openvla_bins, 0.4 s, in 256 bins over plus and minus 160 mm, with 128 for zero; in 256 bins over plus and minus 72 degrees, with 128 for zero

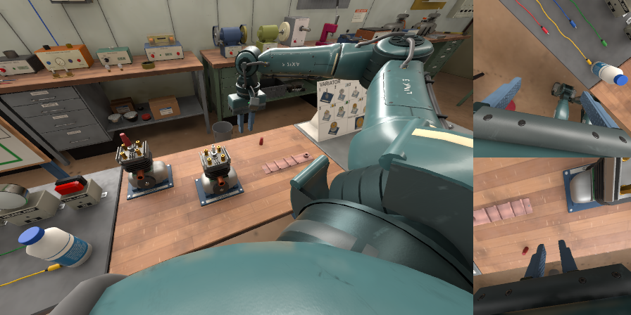R 32 -105 569, 0 71 71, -93 27 -27, 25. L -532 208 128, 1 71 70, 61 -56 56, 110. Base. Head -40 45. Camera 497, 0 -71 -71

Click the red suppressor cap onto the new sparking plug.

166 117 189 128 115 116 65 128 128 128 128 128 128 255 128 128 128 128 128
